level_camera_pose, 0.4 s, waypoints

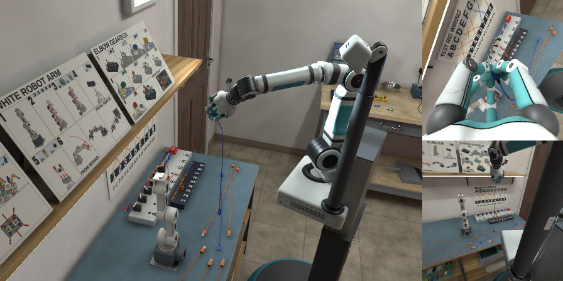R 40 714 1363, -48 71 52, 47 71 -53, 16, tips 0 -14 144, 11 -4 143, 13 11 145, -13 11 145, -10 -3 143. Base. Camera 1289, 3 53 85, 100 -5 0
R510679591452571552547571447016t500500500i500500500m500500500r500500500l500500500 B500500500

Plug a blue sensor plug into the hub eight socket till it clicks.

R510679591452570552547571447002t500501500i499501499m493499497r507498497l501500499 B520435500
